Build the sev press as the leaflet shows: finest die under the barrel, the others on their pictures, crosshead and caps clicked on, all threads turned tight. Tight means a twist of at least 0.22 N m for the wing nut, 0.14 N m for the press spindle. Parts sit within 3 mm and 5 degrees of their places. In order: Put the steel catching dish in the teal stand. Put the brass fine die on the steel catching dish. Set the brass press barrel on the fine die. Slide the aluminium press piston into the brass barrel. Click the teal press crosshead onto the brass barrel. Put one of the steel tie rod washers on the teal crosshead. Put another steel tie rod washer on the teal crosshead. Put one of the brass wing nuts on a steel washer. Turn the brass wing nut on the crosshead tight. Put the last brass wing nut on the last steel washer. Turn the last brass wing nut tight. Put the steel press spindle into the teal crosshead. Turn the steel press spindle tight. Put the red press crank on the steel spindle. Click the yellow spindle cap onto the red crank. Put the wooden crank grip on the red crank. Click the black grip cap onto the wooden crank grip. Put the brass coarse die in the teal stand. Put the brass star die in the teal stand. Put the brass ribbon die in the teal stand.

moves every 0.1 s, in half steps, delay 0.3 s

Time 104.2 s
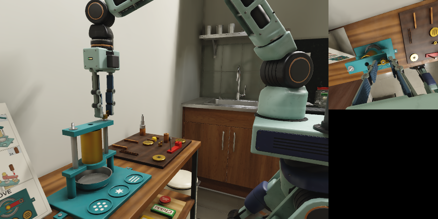C509 R454526405499600500560501580037e537427394

R500500498500600500500e499508467
R500500498500600502500
R500500498500602500500
R500500498500604500500
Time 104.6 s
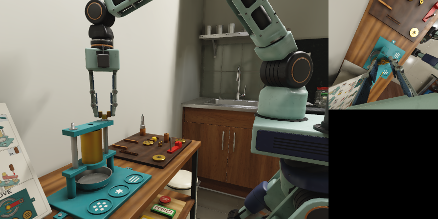C509 R454526405499600500599501517037e536428389

R500500498500602502500
R500500498500602500500
R498500498500600500500
R498500500500600500500
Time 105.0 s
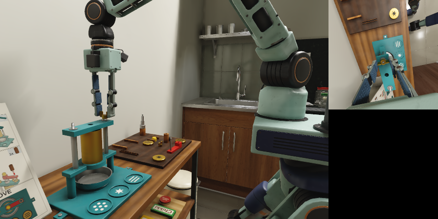C509 R454526405499600500582501443037e536430383

R498500500500590500500
R498500500500572500500
R498500500500544500500
hold
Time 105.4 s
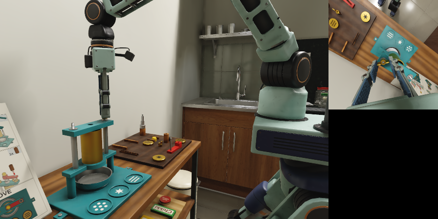C509 R454526404499600500523500403037e535433378

hold
hold
R498500500500500500512
hold
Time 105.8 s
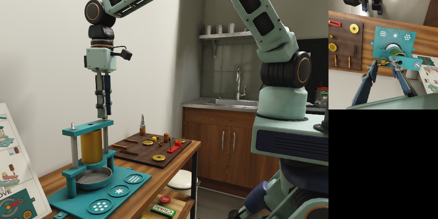C509 R454526404499600500496500400037e535434377

hold
hold
R502500500500482500500
R500500500500452500500e503496505
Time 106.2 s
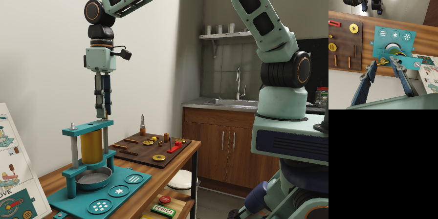C509 R454526404499600500495500400049e535434377

R500500500500424500500
R500500502500406500500
R500500502500396500500
R500500500500392500500
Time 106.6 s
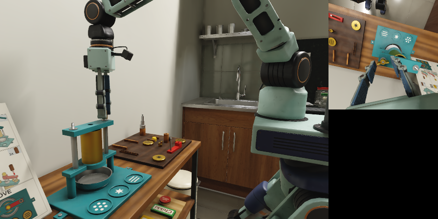C509 R454526404499600500520500402049e535433378

R500500498498390500500
R500500500498390500500
R500500500500390500500
R500500500500392500500
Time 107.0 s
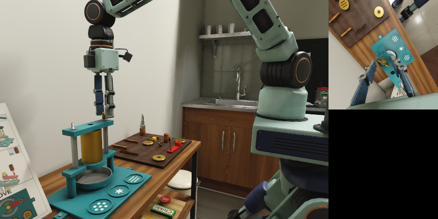C509 R454526404499600500583501444049e536430385

R500498500498392500500e503492522
R500498500498392500500
R500500498500392500500
R500500500500392500500
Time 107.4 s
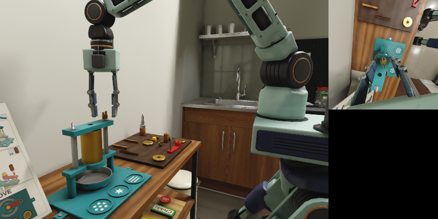C509 R454526404499600500597501523049e536428391

R500500502500392500500
R500500502500394500500
R500500500500392500500
R500500500498390500500
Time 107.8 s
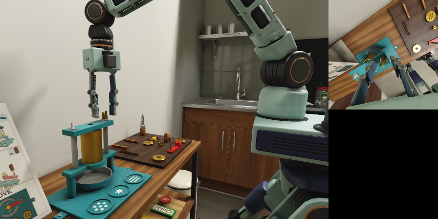C509 R454526404499600500550500586049e536426396

R500500500498390500500
R500500500500392500500
R500500500500394500500
R500500500500392500500e499500516
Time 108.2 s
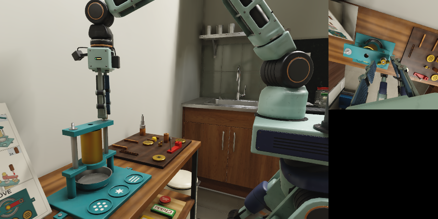C509 R454526404499600500471500596049e536426402

R500500502500390500500
R502500498500390500500
R500500500500394500500
R500500500500392500500
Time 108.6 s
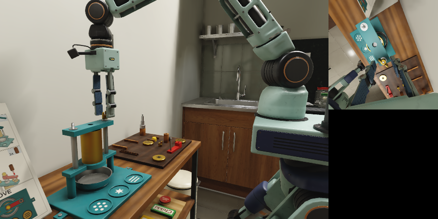C509 R454526404500600500411500545049e536426407

R500502500500392500500
R500502500498392500500
R500500502498392500500
R500498502500390500500
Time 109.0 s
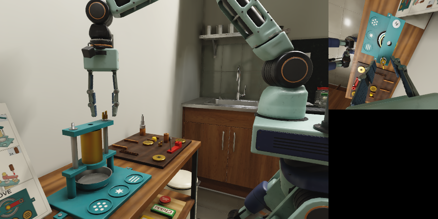C509 R454526404499600501406500466049e536426412

R500498500500398500500e501504516
R500500498500412500500
R500500498500440500500
R500500502500472500500
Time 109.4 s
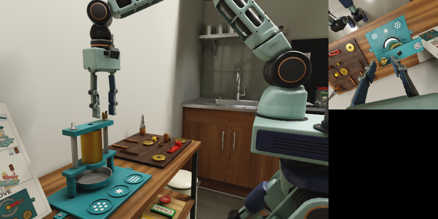C509 R454526404499600501461500408049e536427417

hold
hold
R500500500500502500460
R500500500500500500460
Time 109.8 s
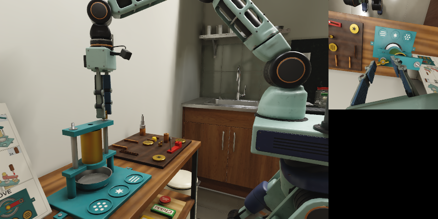C509 R454526404499600501496501400049e536427419

R500500500500500500460
R500500500500500500460
R500500498498500500490
R500500498498500500490
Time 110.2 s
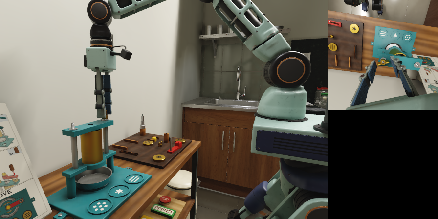C509 R454526404499600501496501400038e536427419

R500500498500500500490
hold
hold
hold
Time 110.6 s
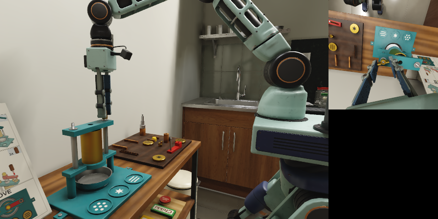C509 R454526404499600501496501400037e536427419

hold
R500500498500532500500
R500500498500566502500
R500500498500590502500
R500502500500602500500
R500502500500606500500
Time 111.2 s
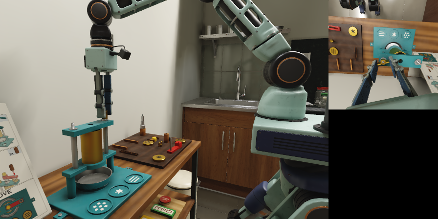C509 R454526404499600501472500404037e536427417

R500502500500610500500
R500502500500610500500
R500502500500610500500
R500502500502606500500
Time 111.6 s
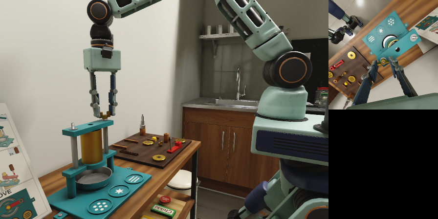C509 R454526404499600501413499451037e536426412

R500502500502610500500
R500502500502610500500
R500502500500608500500e499500467
R500502500500608500500
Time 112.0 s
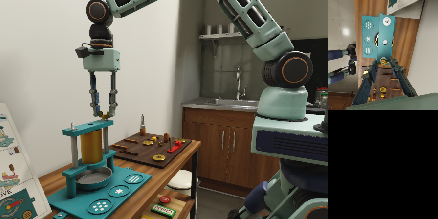C509 R454526404499600501405499531037e536426407

R500502500502608500500
R500502500502608500500
R500502500502608500500
R500502500502608500500
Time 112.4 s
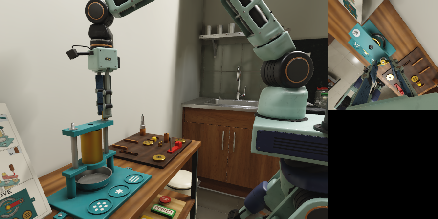C509 R454526404500600500457500590037e536426401

R502502500502610500500
R502502500502608500500
R500502500502610500500
R500502500502610500500
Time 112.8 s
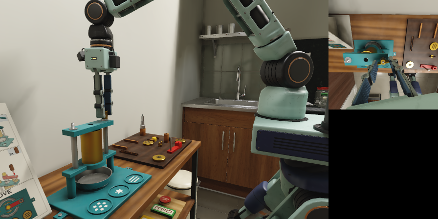C509 R454526404499600500536500593037e536427396

R500502498502608500500
R500502498502608500500
R500502498502608500500e495512466
R500502498502610498500
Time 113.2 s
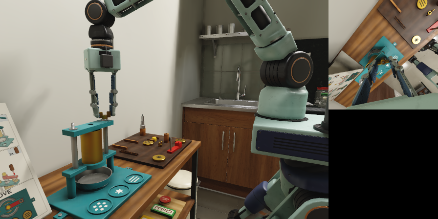C509 R454526405499600500593501537037e536428391

R500502498502610500500
R500502500500608500500
R500502500500606500500
R500502500500610500500
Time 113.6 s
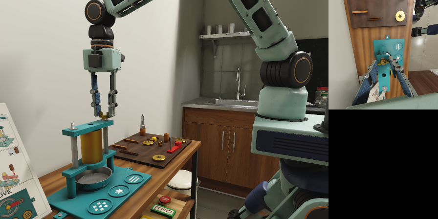C509 R454526404499600500590501457037e536430385

R500502500500608500500
R500502500500598500500e494518469
R498502500500576500500
R498502500502546500500
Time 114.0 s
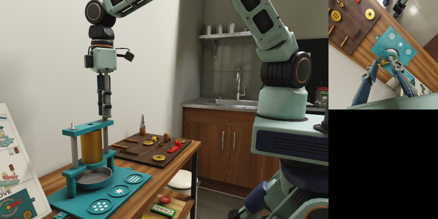C509 R454526404499600500532500405037e535432379

hold
R498502500500502500500
hold
R498502500500500500512
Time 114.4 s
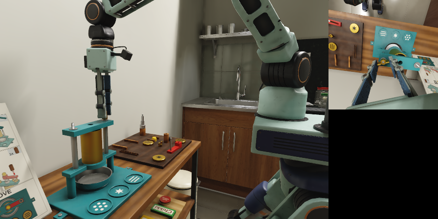C509 R454526404499600500496500400037e535434376

hold
hold
hold
R502500500500494500500
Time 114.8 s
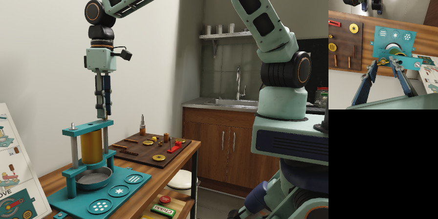C509 R454526404499600500495500400049e535435376

R500500500500468500500
R500500500500438500500
R500498500500414500500
R500500500500398500500
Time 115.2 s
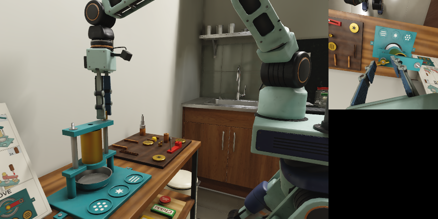C509 R454526404499600500506500400049e535434377

R500500500500394500500
R500500500500392500500
R500498500500392500500
R500500500500392500500
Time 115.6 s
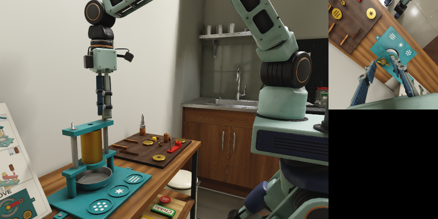C509 R454526404499600500570501428049e535431382

R500500500500390500500
R502500500500392500500e503494522
R500500500500392500500
R500500500500392500500
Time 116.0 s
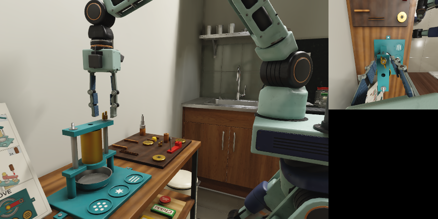C509 R454526404499600501600501502049e536428389

R500500500500392498500
R500500500500392498500
R500500500500390500500
R500500500498394500500
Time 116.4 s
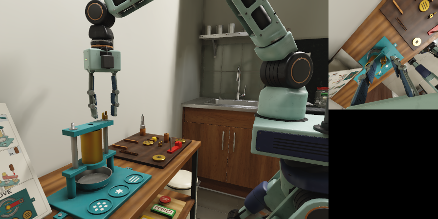C509 R454526404499600501567500574049e536427394

R500500500500394500500
R500500500500392500500e500498518
R500500500500390500500
R500500500500392500500
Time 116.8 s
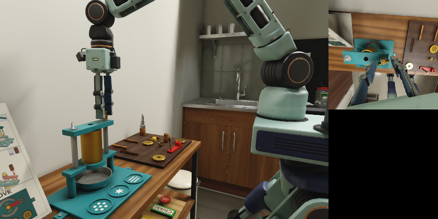C509 R454526404499600500492500600049e537426400

R500500502500392500500
R500500500500390500500
R500500500500392500500
R500500500500392500500
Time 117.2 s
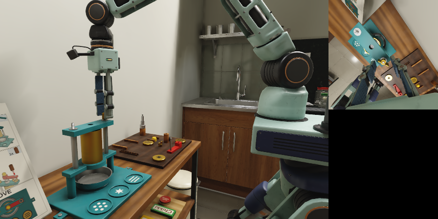C509 R454526404499600500422499562049e537426405

R500500500500392500500
R500500500500392500500
R500500500500392500500e498502519
R500500500500394500500
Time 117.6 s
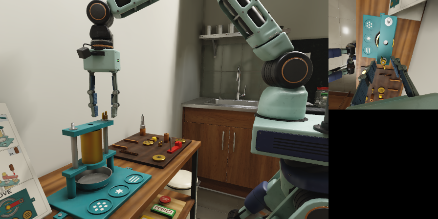C509 R454526404499600500401499486049e536426410

R500500500500390500500
R500500502500394500500
R500500500500406500500
R500500500500424500500
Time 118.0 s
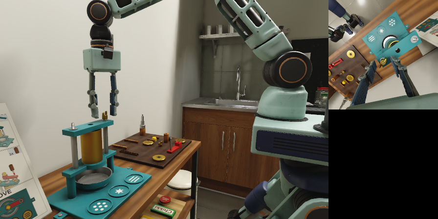C509 R454526404499600500443500418049e536427415

R500500500500456500500
R500500500500486500500
hold
R500500500500500500460
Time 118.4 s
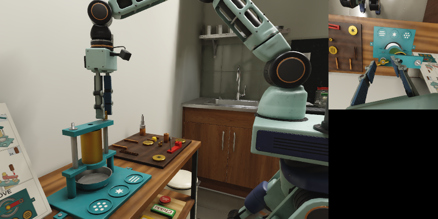C509 R454526404499600500495500400049e536428419

R500500500500500500460
R500500500500500500460
R500500500500502500460
R500500498500500500490
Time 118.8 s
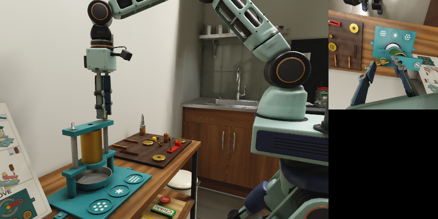C509 R454526404499600501496500400043e536428419

R500500498500500500490
R500500498500500500490
hold
hold
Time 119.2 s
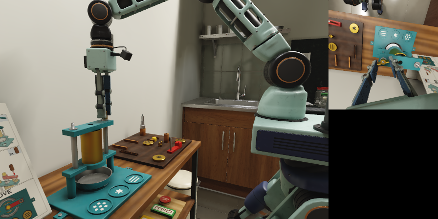C509 R454526405499600501496501400037e536428419

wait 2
R500500500500532500500
R500500498498566500500
R500500498500588500500
R500500498500602500500
R500500498498606500500
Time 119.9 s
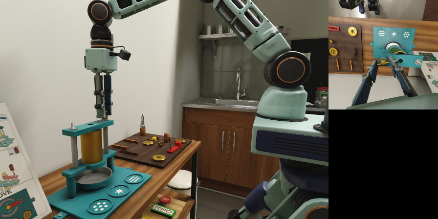C509 R454526405499600500472500404037e536427418

R500500498500608502500e504494469
R500500498500608502500
R500500498498608502500
R500502498498608502500
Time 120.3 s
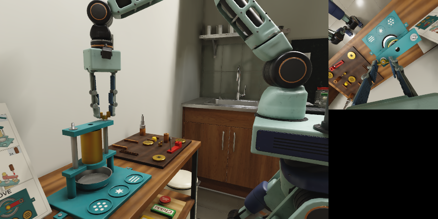C509 R454526405499600501412499452037e536426412

R500502498500608502500
R500502498500608502500
R500502498500608502500
R500502500500610502500
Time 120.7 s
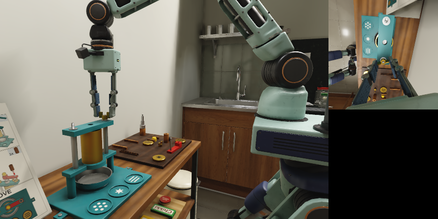C509 R454526405499600501405499531037e536426407

R500502500500610502500
R500502500500608502500e501500467
R500502500502608502500
R500502500502608502500
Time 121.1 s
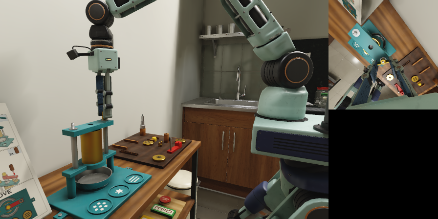C509 R454526404499600500458499591037e537426402

R500502500502608502500
R500502500502610500500
R500502500500608500500
R500502500500608500500
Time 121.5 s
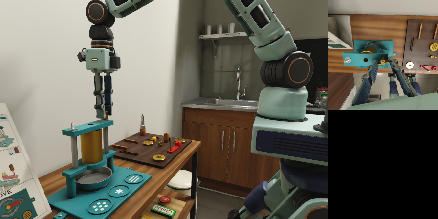C509 R454526404498600501537500593037e537426396

R500502500502606500500
R500502500500610500500
R500502500500610500500
R500502500500610500500
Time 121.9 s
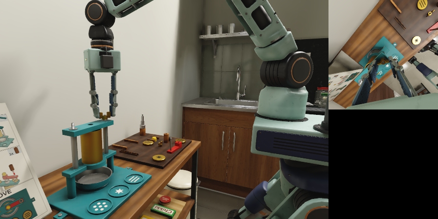C509 R454526404499600501593501538037e536428391

R500502500500606500500e495512466
R500502500500608500500
R500502500502610500500
R500502500502608500500
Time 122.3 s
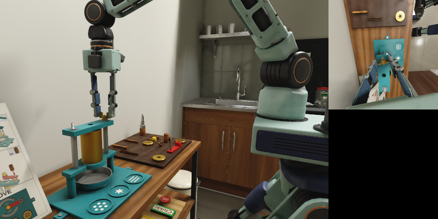C509 R454526404499600500591501458037e536430385

R500502500500606500500
R500502500500592502500
R500502500500578502500
R500500500502546500500
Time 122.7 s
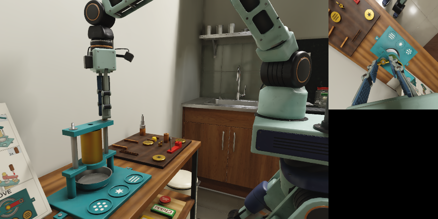C509 R454526404499600500532500405037e535433379

hold
hold
hold
R500500500500500500512
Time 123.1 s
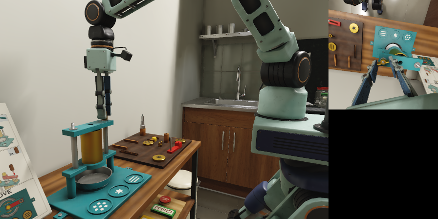C509 R454526404499600500496500400037e535434376

hold
hold
hold
R500500500502482500500
R500500500500452500500
